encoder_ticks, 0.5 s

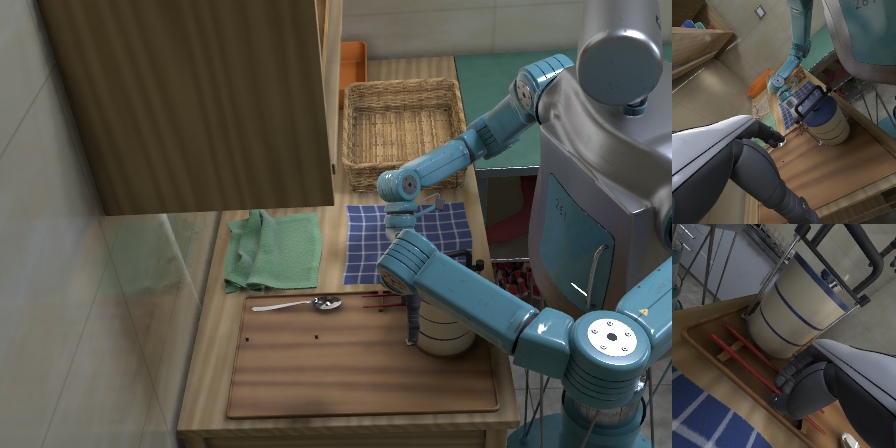R joints -2 43 -9 116 69 -68 -50, 342 -237 25, 2 3 -100, 35 94 4, 11, tips 15 34 124, 21 60 125, 4 60 125. L joints 96 30 -84 91 114 -68 -42, 460 37 274, 0 0 -100, 17 98 0, 96, tips 15 12 123, 21 -104 125, 4 -106 125. Torso joints 337. Base. Camera 805 916 1221, -21 -75 -63, -94 32 -7
2024,2539,1942,3368,2837,1270,1478,11,15,34,124,21,60,125,4,60,125,3137,2384,1096,3078,3345,1275,1565,96,15,12,123,21,-104,125,4,-106,125,337,0,0,2048

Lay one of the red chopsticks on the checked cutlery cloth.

2025,2537,1937,3362,2835,1271,1476,1,15,40,125,21,55,125,4,55,125,3137,2383,1096,3077,3345,1275,1565,96,15,12,123,21,-105,124,4,-106,125,337,0,0,2048
